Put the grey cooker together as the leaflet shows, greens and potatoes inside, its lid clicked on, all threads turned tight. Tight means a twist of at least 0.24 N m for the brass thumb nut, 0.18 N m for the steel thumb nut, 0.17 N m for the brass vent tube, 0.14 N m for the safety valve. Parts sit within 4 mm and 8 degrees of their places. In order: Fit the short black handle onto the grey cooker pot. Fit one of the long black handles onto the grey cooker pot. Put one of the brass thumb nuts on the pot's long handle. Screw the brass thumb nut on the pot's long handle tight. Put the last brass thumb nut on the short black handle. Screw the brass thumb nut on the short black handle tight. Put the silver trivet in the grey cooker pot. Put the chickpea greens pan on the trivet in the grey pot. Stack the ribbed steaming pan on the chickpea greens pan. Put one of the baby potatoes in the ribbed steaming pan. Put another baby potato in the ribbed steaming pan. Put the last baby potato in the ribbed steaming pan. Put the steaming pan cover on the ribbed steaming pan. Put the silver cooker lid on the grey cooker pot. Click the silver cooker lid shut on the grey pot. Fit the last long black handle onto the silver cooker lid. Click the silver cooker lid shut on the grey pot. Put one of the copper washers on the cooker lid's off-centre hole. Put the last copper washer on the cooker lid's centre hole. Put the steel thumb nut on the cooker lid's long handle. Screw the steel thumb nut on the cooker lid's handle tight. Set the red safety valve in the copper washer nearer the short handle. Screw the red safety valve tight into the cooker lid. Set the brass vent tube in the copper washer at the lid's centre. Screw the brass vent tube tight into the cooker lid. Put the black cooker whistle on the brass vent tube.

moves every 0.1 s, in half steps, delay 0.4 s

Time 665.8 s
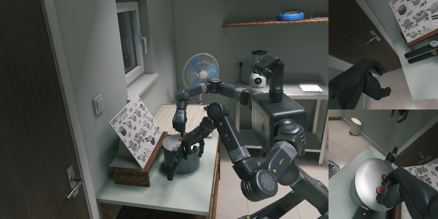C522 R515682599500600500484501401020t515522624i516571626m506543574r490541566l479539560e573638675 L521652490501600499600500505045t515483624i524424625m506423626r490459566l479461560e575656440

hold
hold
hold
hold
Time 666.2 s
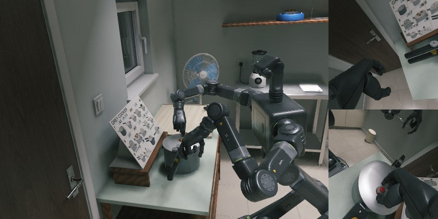C522 R516682599500600500501500400020t515522624i516571626m506543574r490541566l479539560e570639673 L521652490500600500600500505045t515483624i524424625m506423626r490459566l479461560e575655440

R502498500500498502500t500504500i500495500
R502500500t500505500i500494500
R502500500500498500500t500505500i500493500
Rt500504500
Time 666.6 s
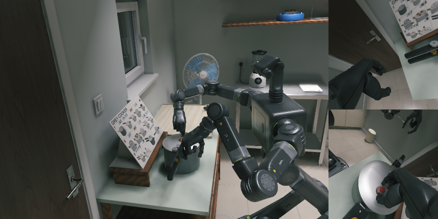C522 R515682599501600500500500400020t515522624i516571626m506543574r490541566l479539560e570639673 L521652490501600500600499505045t515483624i524424625m506423626r490459566l479461560e575655440

R502498500t500503499i500494498
R502498500500506500500t500509497i501489496m500500497r500500498l500500498
R502498502502542500500t501512497i502486496r500500497l501500497
R502498502502580500500t501516496i502484495m500500497e540476532
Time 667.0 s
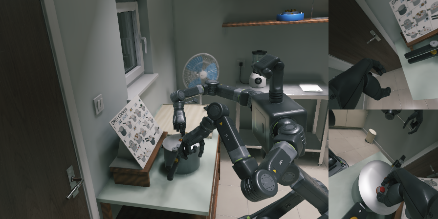C522 R515682599500600500502500400012t515527624i516565626m506543574r490541566l479539560e570639673 L521652490501600500600499505045t515483624i524424625m506423626r490459566l479461560e575655440

R502498502500594502500t503523492i504477491m500500497r500500497l501501497
R502498502500590502500t502520493i504478492m500500497r500500497
R502498500500586500500t502515495i503483494m500500497l500500498e519470511
R502498500500586500500t502511497i502486495m500500497r500500497l500500498
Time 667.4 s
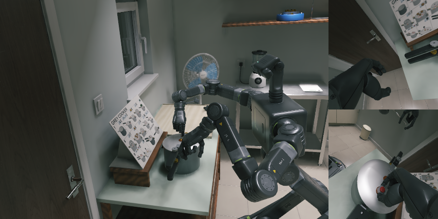C522 R515682598501600501483501402009t515529624i516563625m507543572r490541564l479539558e571639674 L521652490501600500600499505045t515483624i524424625m506423626r490459566l479461560e575655440

R502498500500586502500t502509497i501488496m500500497l500500498e494464487
R502498500500592502500t502507498i501490497m500500497r500501497l500501498
R502498500500598500500m500500497l500501498
R502498500502604500500t502512497i502486496
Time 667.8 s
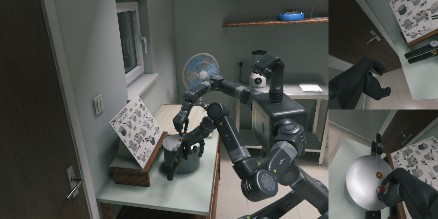C522 R515682598501600500428501431008t514530624i516563625m507544568r490541561l479540555e578633679 L521652490501600500600499505045t515483624i524424625m506423626r490459566l479461560e575655440

R502498500502610500500t502515496i502484495m500501498r499501498l500501499e435468429
R502498500502614500500l500501499
R502498500502614498500t502514496e434476408
R502498500502614498500t502513496i502486495r500501499e440480405
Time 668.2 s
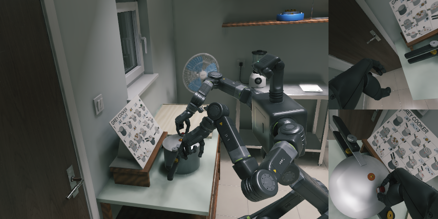C522 R515682599500600499401500490009t515529624i516563625m507544564r490541557l479541552e575627675 L521652490501600500600499505045t515483624i524424625m506423626r490459566l479461560e575655440

R502498500502614498500t502512497i502487496e455454397
R504498501502614498500i501488496r500501500e472432393
R504496503502614498500e481438399
R502496500502596498500t502507498i501493498e488462424
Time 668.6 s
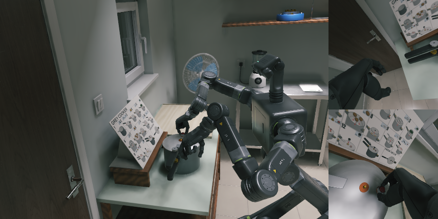C522 R515682599500600499423501564009t515529624i516562625m507545563r490542556l478542551e562622659 L521652490501600500600499505045t515483624i524424625m506423626r490459566l479461560e575655440

R502496500500554500500t501501500i500499500
R504496501500510500500t502499500i500501500
R506496503500476500500t503498500i500501500
R504496503500446500500t502498500i500501500
